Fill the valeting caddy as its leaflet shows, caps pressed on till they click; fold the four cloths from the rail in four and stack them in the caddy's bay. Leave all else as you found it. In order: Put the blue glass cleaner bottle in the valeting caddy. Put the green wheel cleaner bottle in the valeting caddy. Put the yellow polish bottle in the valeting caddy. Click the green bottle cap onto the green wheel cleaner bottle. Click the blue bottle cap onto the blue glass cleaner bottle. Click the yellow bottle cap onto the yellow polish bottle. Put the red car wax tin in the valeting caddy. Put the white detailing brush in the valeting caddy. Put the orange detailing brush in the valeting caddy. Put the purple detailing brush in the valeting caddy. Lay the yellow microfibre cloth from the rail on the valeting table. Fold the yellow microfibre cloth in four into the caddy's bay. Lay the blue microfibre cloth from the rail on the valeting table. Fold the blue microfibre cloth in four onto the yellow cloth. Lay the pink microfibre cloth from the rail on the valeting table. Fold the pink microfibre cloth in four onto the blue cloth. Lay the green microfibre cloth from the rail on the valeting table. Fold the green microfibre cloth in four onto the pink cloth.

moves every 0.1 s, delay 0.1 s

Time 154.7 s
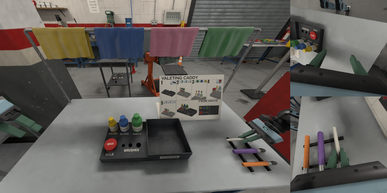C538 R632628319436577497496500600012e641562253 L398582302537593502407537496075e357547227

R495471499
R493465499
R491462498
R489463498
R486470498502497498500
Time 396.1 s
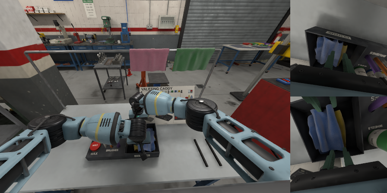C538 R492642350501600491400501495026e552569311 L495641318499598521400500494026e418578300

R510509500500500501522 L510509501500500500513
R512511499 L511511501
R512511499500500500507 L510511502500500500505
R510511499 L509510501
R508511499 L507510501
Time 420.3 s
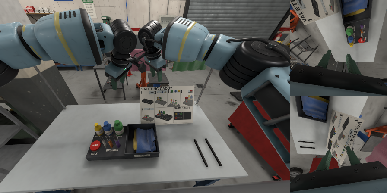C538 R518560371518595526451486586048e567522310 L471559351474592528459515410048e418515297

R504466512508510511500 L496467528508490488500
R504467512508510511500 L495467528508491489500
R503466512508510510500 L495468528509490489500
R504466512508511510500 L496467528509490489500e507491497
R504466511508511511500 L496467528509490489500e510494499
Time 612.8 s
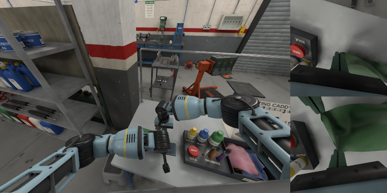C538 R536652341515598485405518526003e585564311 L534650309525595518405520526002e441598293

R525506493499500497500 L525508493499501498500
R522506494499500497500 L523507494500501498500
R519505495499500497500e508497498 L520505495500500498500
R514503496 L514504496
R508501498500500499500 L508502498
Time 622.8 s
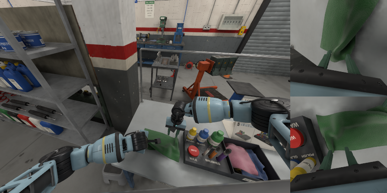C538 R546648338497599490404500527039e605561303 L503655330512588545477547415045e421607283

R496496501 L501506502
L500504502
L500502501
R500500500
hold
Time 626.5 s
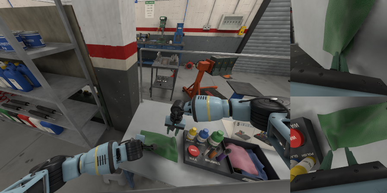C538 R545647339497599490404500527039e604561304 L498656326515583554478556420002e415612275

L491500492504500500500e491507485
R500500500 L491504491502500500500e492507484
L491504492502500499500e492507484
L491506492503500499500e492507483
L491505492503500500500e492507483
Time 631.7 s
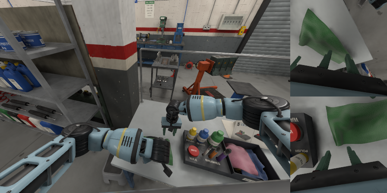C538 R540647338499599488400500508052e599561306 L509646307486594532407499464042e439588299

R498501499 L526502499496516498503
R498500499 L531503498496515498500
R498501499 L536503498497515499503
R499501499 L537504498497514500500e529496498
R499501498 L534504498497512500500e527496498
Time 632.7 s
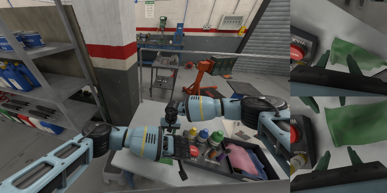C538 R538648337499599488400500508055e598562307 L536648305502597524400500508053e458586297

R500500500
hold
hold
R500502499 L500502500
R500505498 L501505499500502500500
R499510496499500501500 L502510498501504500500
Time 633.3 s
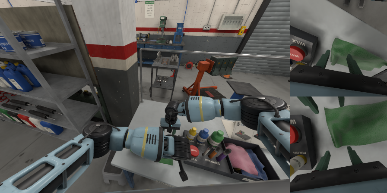C538 R538648337499599488400500508055e598562307 L536649305502597524400500508053e458586297

R499514494499499502500 L503513496502506500497
R500516493499499502500 L503515496503506500500
R500516493499499501500 L503515496502506501500
R500515494499499501500 L502514497502506501500
R499513495499500502500 L502513497502506500500
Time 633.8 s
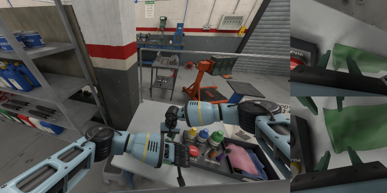C538 R538656334497599486400498506055e598566306 L538656304503596527402498519050e460589296

R500511497499500501500 L502511497501504500500
R500508498 L501509498
R500507499 L501506499
R500506500 L500505500
R500505500 L500505500
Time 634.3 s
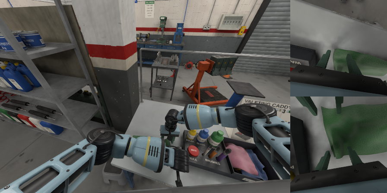C538 R538661333496599485400497506055e598570305 L538661303505596528403498523050e460591294

R500505500 L500506500
R500506500 L500506500
R500505500 L500505500
R500504500 L500504500
hold
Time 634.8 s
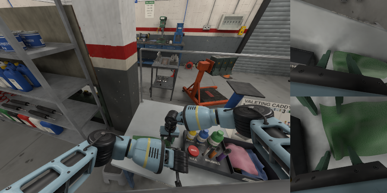C538 R538663333496599485400496506055e597571305 L538664303505596529403498523050e461593293

hold
L499502500500500500500
R500503499500500500494 L499503501500500500494
R498503499 L497503501
R497503499499500499494 L496503501500500499494
R497503500499500499494 L496503502
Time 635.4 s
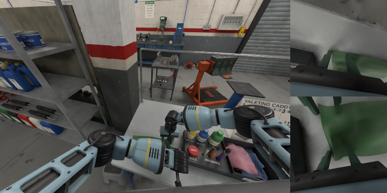C538 R537663333495599485400495506049e597571305 L538664303504596529403497524044e461593293

R497503500500500499494 L496504502500500500495e497498503
R498503500500500500494e497499503 L496504502
R498503500500500500494 L496504501499500500495
R498503500500500500495 L495504502
R497503500499500500494 L496504502500499500495
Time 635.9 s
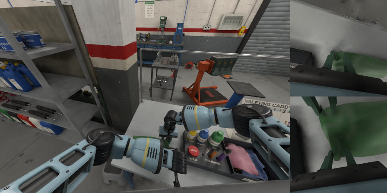C538 R535663333494599485400495506034e596571306 L536664303505596529403497524028e459592294

R497503500499500500494 L495504502
R498503500500500500494 L496504502500500501495
R498503500500500501500 L495504502
R497503500500500501494 L496504502500500501495
R497503500 L495504502
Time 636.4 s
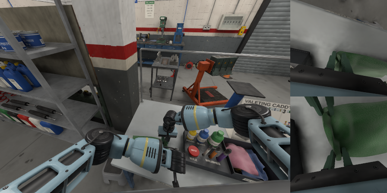C538 R534663333493599485400494506022e595571306 L535664303504596529403497523018e458592294

R497503499500500500494 L495504502500500501496
R497503499 L495504502
R497503500499500500496 L496504501500500502497
R497503500 L495503502500500503500
R497503500500500500497
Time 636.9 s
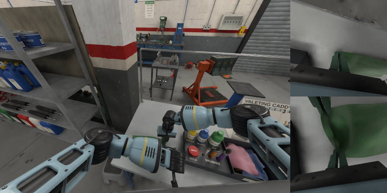C538 R532663333492599485400493506006e594571306 L534664304502595530403495523005e458591295

L497503501500500501497
hold
hold
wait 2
L498503501500499500504
hold
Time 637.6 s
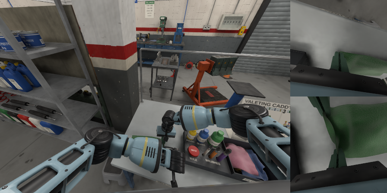C538 R531663333492599485400493506003e594571307 L533664304501595530403493524003e458591295

L499503501500500501500
hold
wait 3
R500502499 L499502501
R500501499499500499500 L499501501500500499500
R500498500 L498498501
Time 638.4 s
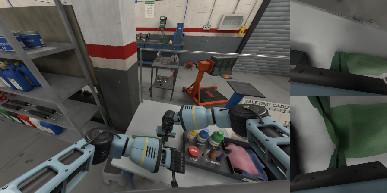C538 R531663333492599485400493506003e594571307 L533664304500595530403493523003e458591295

R500494501500500498500 L498494501500500499500
R500491501 L499491501499500498500
R499491500500500498500 L498490500499500498500
R499491500 L497490500
R498490500499500499500 L497490501500500499500
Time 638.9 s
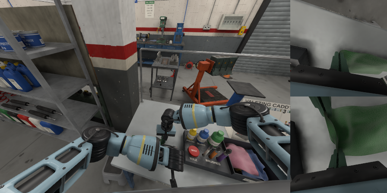C538 R531660333495599485400496506003e593569307 L532660304503596529403496524003e455590296

R498489501499500499500 L497489501500500498500
R496488501500500498500 L496488501e493492505
R496487502 L495487501499499499500
R496486502500500498500 L496486501499499499500
R496487501 L496487502499500499500
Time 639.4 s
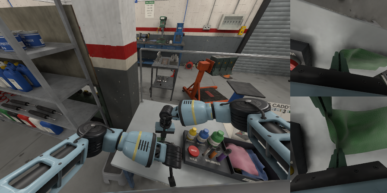C538 R530653334497599485400498506003e592566308 L530654305505596529403498523003e452587298

R496487501 L496487502500500499500
R497491500499500499500 L496490501500500499500
R498494501 L498494500
L499498500
hold
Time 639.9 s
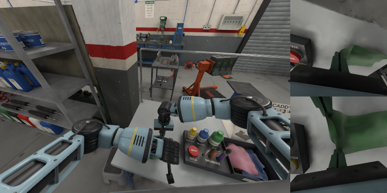C538 R528647334499599484400500506003e591563309 L528648305506596529403499523003e448584300

L500500500
hold
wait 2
R500500499500500500527
hold
R500500500
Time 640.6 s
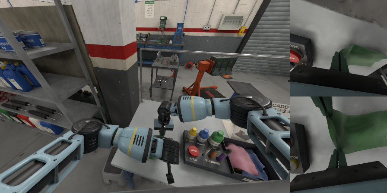C538 R528647334499599484400500506011e591563309 L528648305506596529403499523003e448584300

hold
hold
hold
hold
hold
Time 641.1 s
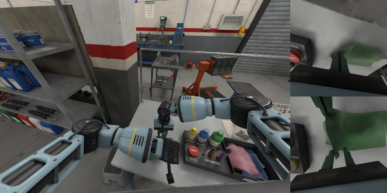C538 R528647334499599484400500506030e591563309 L528648305506596529403499523003e448584300

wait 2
R501502499
R501503499
R502505498
R502506497500500500503
R502507497
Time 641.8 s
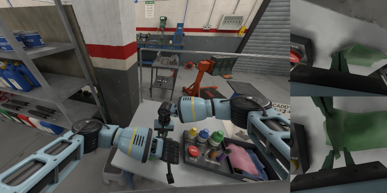C538 R528649333499599484400500506031e591563309 L528648305506596529403499523003e448584300

R502506497
R502505498
R501504498
hold
hold
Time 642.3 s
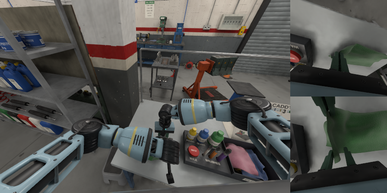C538 R529651332499599484400500506033e592565309 L528648305506596529403499523003e448584300

hold
R501500500501500500500 L501502500500500499500
R502501500501500500505 L501504500501500499500
R503501500502500500500 L502507499502500499500
R504501499503500500505 L503510499502500499500
R505501499503500500500 L504511499503500500500
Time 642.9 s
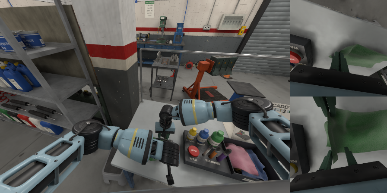C538 R530652332499599486400500506042e593565308 L529650305508595530403500523003e448585300

R505501499503500500503 L504511498503500500500
R505501499503500500500 L504511498503500499500
R505502499503500499504 L503511499503500499500e504503498
R505502499503500499500 L503510499
R505502499503500500503 L503510499502500499500
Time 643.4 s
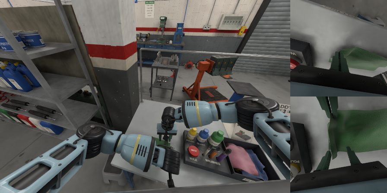C538 R533652331500600492400500506049e596564307 L530656304508593535403500523003e451588298

R505502499503500500500 L503510499502500499500
R504503498503500500503 L504510499502500500500
R505502499503500500500 L504509499502500500500
R505502499503500500500 L503509499
R504502499503500500500e502496499 L502507499501500499500
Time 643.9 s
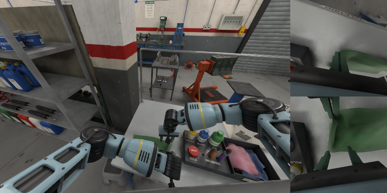C538 R536654331500600498400500506055e599564306 L532661304509592539403500523003e453591296

Re500497500 L501504499
R500500500 L500502500
hold
hold
hold
hold
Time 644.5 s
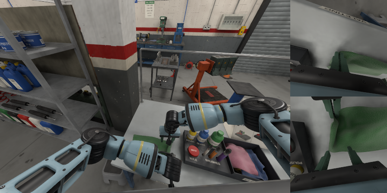C538 R536654331500600500400500506055e600563306 L533663304510592539403500523003e454592295

R501501500500501500503 L500500500501500500500
R501502499500502500504
R502503497500504500500 L500500499502500500500
R502503496500506501500 L500499499502500499500
R503504496500507501500 L500499500502500499500
R503504497500507501504 L500500500503500499500
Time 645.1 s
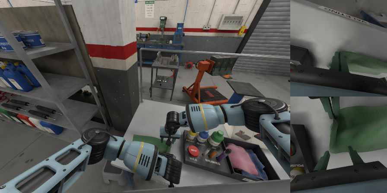C538 R537655330499600500401499512059e601564305 L533663304510590541403500524003e454593295

R503504497500506501500 L500500500503500499500
R502504496501506501500 L500500499503500499500
R502504496501506501500
R502504497500506500500 L500500500502500500500
R502504499
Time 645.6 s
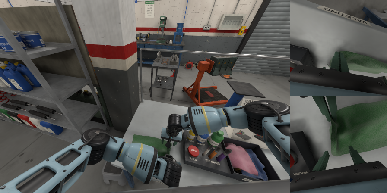C538 R538657328497600501403497523063e603565304 L533663304511588546403500524003e454593295

R501505500500501500500
R500506500
R500506499
R500506499
R500506500
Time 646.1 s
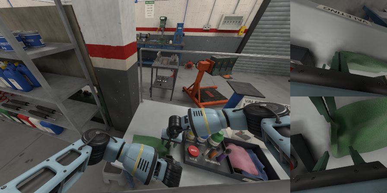C538 R539660328498600501404497527063e603567303 L533663304511588547403500524003e454593294

R500505500
R500505500
R500505500
R500506500
R500504500
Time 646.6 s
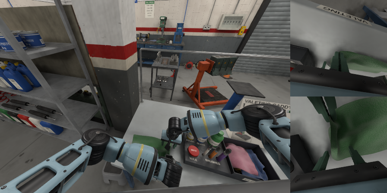C538 R539663327498600501404497527063e602569303 L533663304511588547403500524003e454593294

R500503500
hold
L500500500
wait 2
R499503500499500500496
R498503500
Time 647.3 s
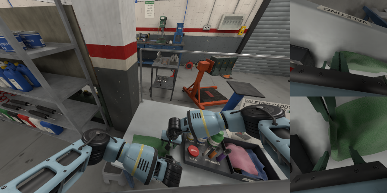C538 R539664328497600501404497527063e602569303 L533663304511588547403500524003e454593295

R497503500500500499494
R497503500
R498503500499500500494
R497503500499500500500
R498503500500500500495
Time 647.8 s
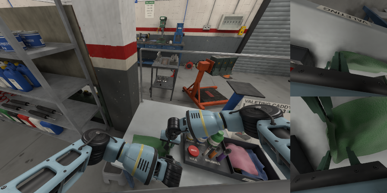C538 R537664328496600501404496527047e601570304 L533663304511588547403500524003e454593295

R497503501
R498503500499500500494
R497503500
R498503500500500500495
R497503500
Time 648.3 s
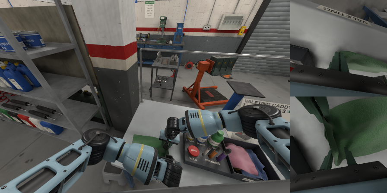C538 R536664329495600501404495527036e600570304 L533663304511588547403500524003e454593295

R498503500500500500495
R497503501500500501500
R497503501500500501494
R497503501
R498503500499500500495
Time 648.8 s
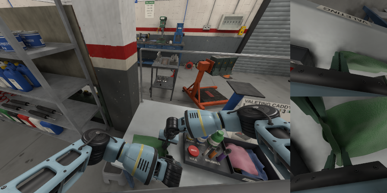C538 R534664329494600503404493526020e600570304 L533663304511588547403500524003e454593295

R497503500
R497503500500500500495
R497503500
R497503500499500500497
R497503500
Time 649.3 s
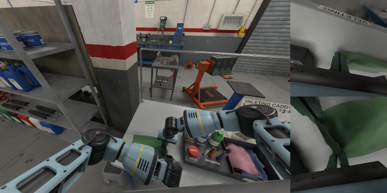C538 R532664330493600503404493526010e599570305 L533663304511588547403500524003e454593295

R498503500500500500497
hold
hold
hold
R500503499499500500497
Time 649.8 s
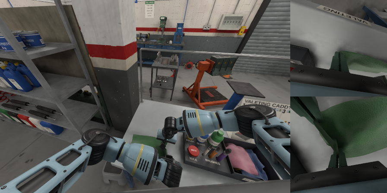C538 R531664330493600503404493526005e598571305 L533663304511588547403500524003e454593295

hold
hold
R501499500500500500504 L500496500
R501494500 L500492500
R500488501 L499487501e498492505
